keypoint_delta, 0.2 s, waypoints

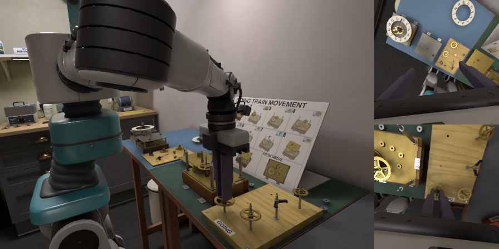R 72 283 488, 0 100 0, 49 0 -87, 12. L -185 40 1054, 0 100 0, 92 0 -40, 128. Base. Camera 357, -1 21 98, 100 7 0

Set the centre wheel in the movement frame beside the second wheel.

R500500500506500489494500510
